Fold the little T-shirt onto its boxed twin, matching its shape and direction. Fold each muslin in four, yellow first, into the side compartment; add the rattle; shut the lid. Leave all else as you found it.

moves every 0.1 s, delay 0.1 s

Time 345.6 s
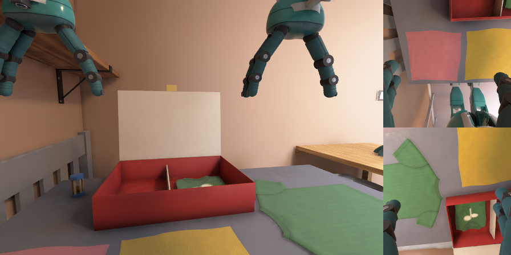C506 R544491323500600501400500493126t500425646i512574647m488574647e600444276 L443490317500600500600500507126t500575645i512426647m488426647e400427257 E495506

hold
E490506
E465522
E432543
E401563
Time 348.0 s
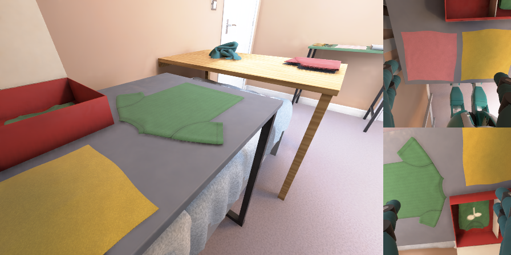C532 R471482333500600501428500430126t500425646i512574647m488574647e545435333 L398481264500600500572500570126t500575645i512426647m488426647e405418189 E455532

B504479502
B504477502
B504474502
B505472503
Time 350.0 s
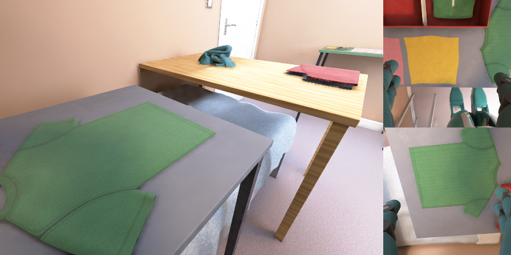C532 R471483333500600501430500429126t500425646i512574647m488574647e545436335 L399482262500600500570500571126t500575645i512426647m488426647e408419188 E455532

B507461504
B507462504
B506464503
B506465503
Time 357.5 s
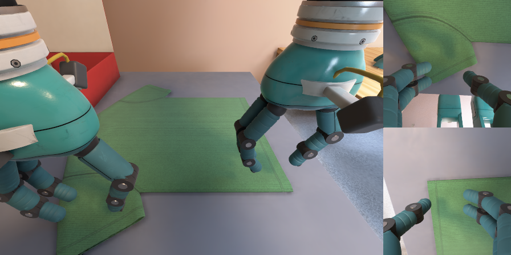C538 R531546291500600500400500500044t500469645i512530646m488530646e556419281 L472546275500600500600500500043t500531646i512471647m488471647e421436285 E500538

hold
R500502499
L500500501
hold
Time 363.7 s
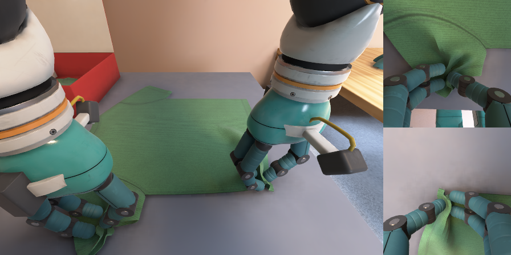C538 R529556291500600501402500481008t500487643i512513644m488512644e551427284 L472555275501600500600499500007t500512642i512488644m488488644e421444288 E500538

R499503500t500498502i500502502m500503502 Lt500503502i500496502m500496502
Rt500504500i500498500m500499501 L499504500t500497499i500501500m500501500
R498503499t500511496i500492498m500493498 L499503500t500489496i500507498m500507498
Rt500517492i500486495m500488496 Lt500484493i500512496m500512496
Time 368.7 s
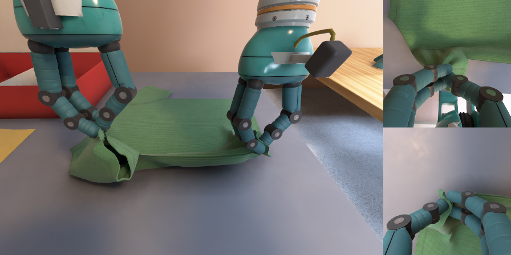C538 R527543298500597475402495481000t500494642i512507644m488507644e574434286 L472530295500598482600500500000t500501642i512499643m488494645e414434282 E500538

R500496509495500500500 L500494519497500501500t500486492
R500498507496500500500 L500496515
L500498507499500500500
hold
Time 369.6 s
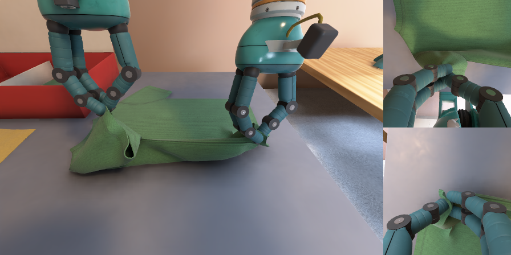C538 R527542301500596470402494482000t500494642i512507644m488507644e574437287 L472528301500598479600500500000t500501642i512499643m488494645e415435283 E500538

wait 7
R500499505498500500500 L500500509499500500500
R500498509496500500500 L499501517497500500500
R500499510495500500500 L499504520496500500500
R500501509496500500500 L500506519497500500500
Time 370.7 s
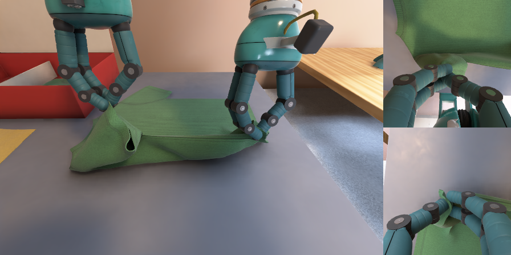C538 R528541303500594467402493482000t500494642i512507644m488507644e573439288 L472528306500597476600500500000t500501642i512499643m488494645e417439285 E500538

R500503509496500500500 L500507518498500500500e511509507
R500504508496500500500 L500508517497500500500
R499505507496500500500 L500509517497500500500
R499504508496500500500 L500510516498500500500
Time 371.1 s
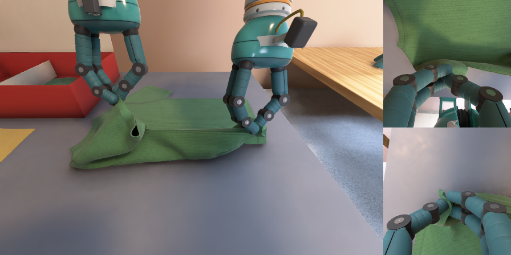C538 R528542307500592461402492482000t500494642i512507644m488507644e572444290 L472531313500596471600500500000t500501642i512499643m488494645e421443288 E500538

R500506507496500500500 L500511515498500500500
R500506506496500500500 L500511514497500500500
R500506505496500500500t500516492 L500512513
R500506505496500500500 L500513512498500501500
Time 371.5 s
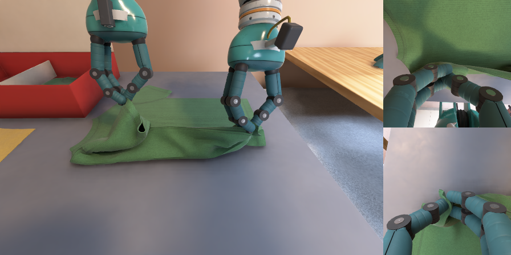C538 R526542309500590456402491483000t500494642i512507644m488507644e567448291 L470534319500595467600500500000t500501642i512499643m488494645e424448289 E500538

R500507505496500500500 L500512512498500501500
R500506505497500500500 L500512511498500500500
R500506504497500500500t500516491i500486494m500487494 L500512509498500500500
R500506503497500500500 L500513508498500500500
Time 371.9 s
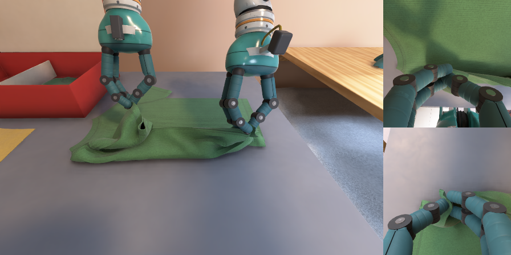C538 R526545311500587451402490483000t500494643i512508645m488508644e565454292 L470539324500593464600500500000t500501642i512499643m488494645e429456291 E500538

R500507502497500500500 L500512508498500500500
R500506502498500500500 L500511507498500500500
R500503502 L500507503
R500501501499500500500
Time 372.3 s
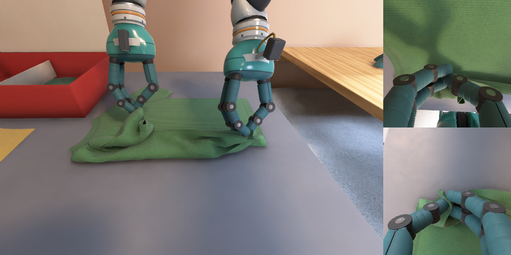C538 R526547312500585447402490483000t500494643i512508645m488508644e563458292 L470544327500592461600500500000t500501642i512499643m488494645e433461292 E500538

hold
hold
hold
hold
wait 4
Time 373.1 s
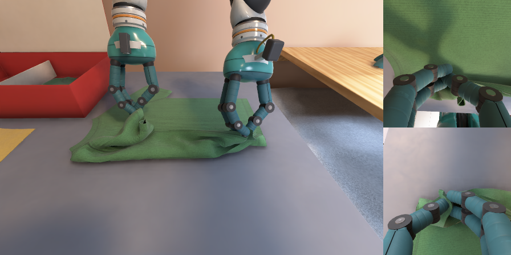C538 R526547312500585447402490483000t500494643i512508645m488508644e563458292 L470544327500592462600500500000t500501642i512499643m488494645e433461292 E500538

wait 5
R500501500500501499500 L500502502499500500500
R501502500499502498500 L500504503
R501504499498503498500 L500506503498500500500
R502504499498504498500 L499507503
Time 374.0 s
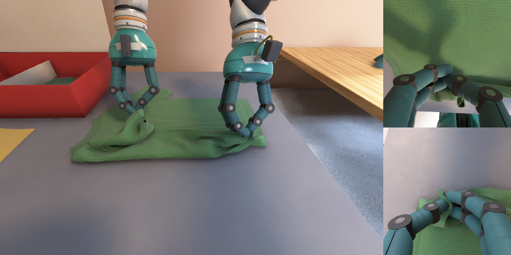C538 R526548312500584446401492486000t500494643i512508645m488508644e562459292 L470545328500592460600500500000t500501642i512499643m488494645e435464292 E500538

R502504500498504498500 L499509503499500500500
R502503500498503498500 L499508504499500500500
R501503499498503498500 L500507504498500500500
R501503499499502498500t500514493i500488495m500489496 L500505503
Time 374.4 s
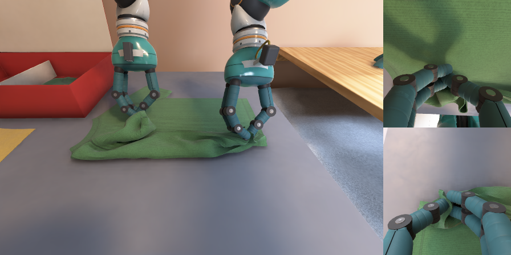C538 R527550312500582443401494492000t500494643i512508645m488508644e561462292 L470549329500591458600500500000t500501642i512499643m488494645e439469292 E500538

R501502500499501499500t500510495i500491496m500492497 L500503501t500492496i500505498m500511496
Rt500508496i500493497m500493498 Lt500503501i500496502m500501500
R501500500t500505498i500495498m500496499 L499500500t500512503i500489503m500494501
R502500500t500496500i500502500m500502500 Lt500512503
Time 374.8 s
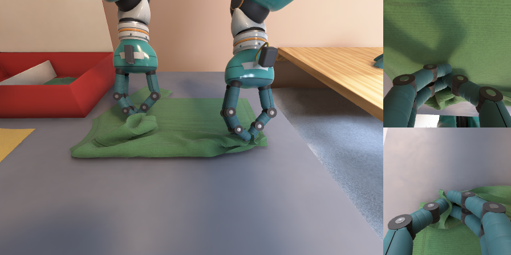C538 R527550312500582443400495493000t500494643i512508645m488508645e561462292 L470549330500591458600500500000t500504643i512496645m488493646e440470291 E500538

R503500500t500491502i500507501m500507501 L499500501t500516504i500489502m500490501
R502500500t500491502 Lt500508502i500494501m500494501
R502500500t500490502i500509501m500509501 Lt500506500i500494500m500494500
R502500500i500505501m500506501 Li500495500
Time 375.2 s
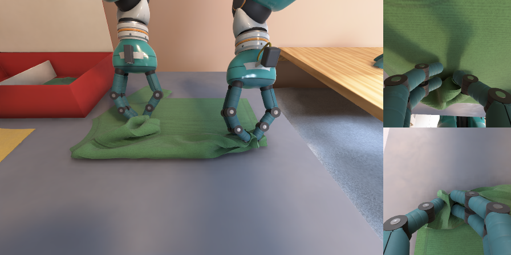C538 R528550312500582443400495492013t500485645i512515646m488514646e562462292 L469549330500591458600500500016t500518646i512485646m488484647e440470291 E500538

R502500500t500494501i500506501m500506501 Lt500504500i500495500m500495500
R502500500t500496500i500504500 L499500500i500495500
Rt500495500i500505500m500505500 Lt500504500i500495500m500495500
R502500500t500497500 Lt500504500i500496500m500496500
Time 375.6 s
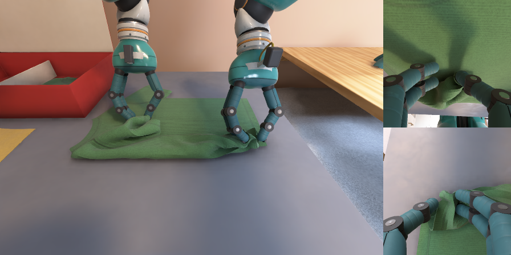C538 R529550312500582443400495492026t500477646i512521647m488521647e562462292 L469549330500591458600500500026t500522646i512479646m488479647e440470291 E500538

Rt500496500i500505500m500505500 Lt500505500i500495500m500495500
R502500500t500497500 L499500501
R502500500t500495500i500505500m500505500 Lt500504500i500495500m500496500
R502500500 Lt500504500m500496500
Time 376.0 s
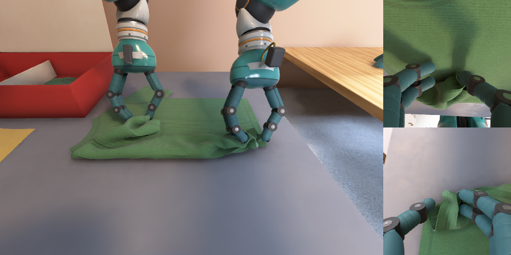C538 R530550312500582443400495492036t500473646i512526647m488526647e563462292 L469549330500591458600500500036t500527646i512474646m488474647e440470291 E500538

R502500500t500495500i500505500m500505500 Lt500505500i500495500m500495500
Li500497500
Lt500502500
R500500500
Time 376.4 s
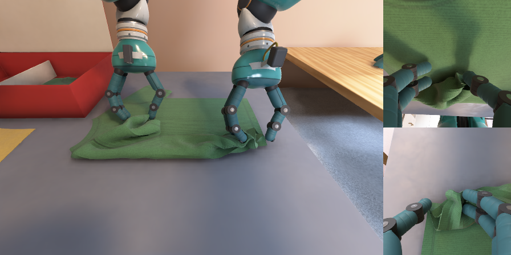C538 R530550312500582443400495492043t500469646i512530647m488529647e563462292 L469549330500591458600500500044t500531646i512470647m488470647e440470291 E500538

R500497502502501500500 L500498501501500500500
R500494503504501499500 L500495502502500500500
R500492504505501499500 L499492504504500500500
R500492505505501499500 L499491504504500500500
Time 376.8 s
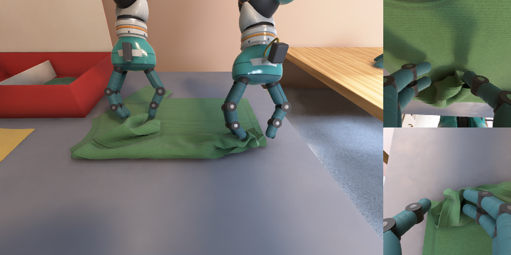C538 R530548313500584446400496493044t500469646i512530647m488530647e565458292 L469547331500592461600500500044t500531646i512470647m488470647e438467292 E500538

R500490506506502499500 L500490504504500500500
R500489506506502499500 L500489505505500500500
R501487507507502499500 L500488506506500500500
R500487507507502499500 L500489506506500500500
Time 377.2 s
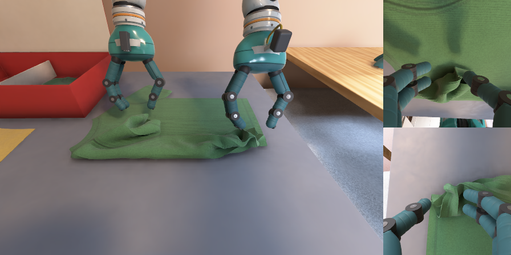C538 R530543316500589455400498496044t500469646i512530647m488530647e567451291 L469543333500595467600500500044t500531646i512470647m488470647e434461292 E500538

R500488507507502499500 L500489505505500500500
R500489506507502499500 L500489504505500500500
R500489506506501500500 L501489505505500500500
R500490506506501500500 L500490504504500500500
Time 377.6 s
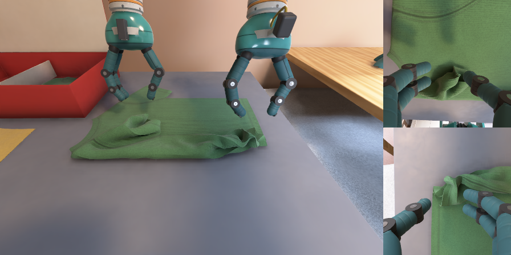C538 R530538319500593464400499498044t500469646i512530647m488530647e569444290 L469538335500597475600500500044t500531646i512470647m488470647e432456291 E500538

R500492505505501499500 L500492504503500500500
R500493504504501499500 L500494503503500500500e499490499
hold
L500499500
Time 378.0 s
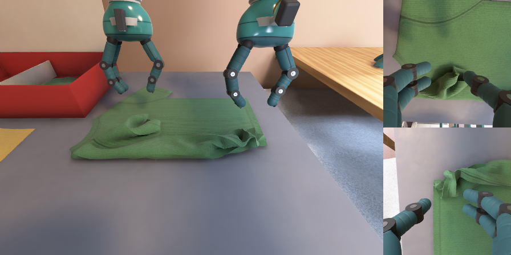C538 R530536320500595469400500500044t500469646i512530647m488530647e569441289 L469536337500598479600500500044t500531646i512470647m488470647e431452291 E500538

hold
hold
R499499498502496500500t500504500i500496500m500496500 L500500500500496501500t500496500i500504500m500504500
R500499496504491501500t500506498i500495499m500496499 L501500500500492502500t500494498i500504499m500504499
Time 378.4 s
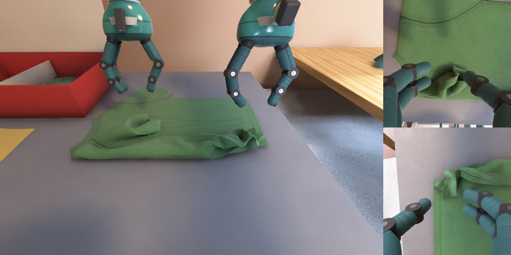C538 R530536320501595470400500498043t500470646i512530647m488529647e569440289 L469536337500598479600501502043t500531646i512471647m488470647e431452291 E500538

R500500494505489501500t500503500i500497500m500497500 L502501499499489503500t500497500i500503500m500503500
R500501494506489501500t500507498i500495499m500495499 L502501498499488504500t500493498i500505499m500505499
R500500494506488501500t500512497i500491498m500490498 L502502498499488504500t500487497i500510498m500510498
R500499494506487501500t500499500i500500501m500500501 L503501499499488503500t500501500i500500501m500500501
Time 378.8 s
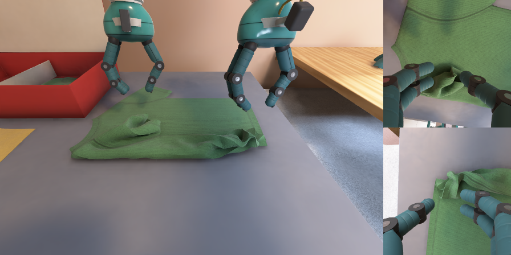C538 R530536318504598479402500480028t500478644i512523646m488523646e571436288 L469536336498597477598506519028t500522644i512477646m488477646e433453291 E500538

R500500494506487501500t500495502i500503501m500503501 L502502499499488503500t500505502i500497501m500497501
R500500494507486502500e501487495 L502502499499487504500m500495501
R500501493507486502500 L502501498499486505500
R500501493507485501500 L502501498498486505500
